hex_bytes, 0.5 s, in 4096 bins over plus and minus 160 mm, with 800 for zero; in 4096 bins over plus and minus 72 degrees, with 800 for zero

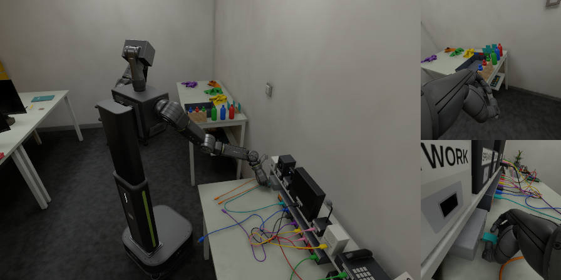R 360 963 1015, 49 87 4, 5 1 -100, 11, tips 12 23 90, 15 56 92, 5 37 54, -8 35 48, -18 34 44. L -368 719 1596, 41 87 -28, -56 -1 -83, 4, tips 15 -27 91, 15 -51 92, 6 -36 62, -8 -34 56, -18 -33 50. Base. Camera 980, 0 53 85, 100 -1 0

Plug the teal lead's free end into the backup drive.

76381F8038317D6797E1980C8098008047F38038007F383D8027F583B8047F881E800800800800800800F3D800800800800800800800800800800800800800800800800800800
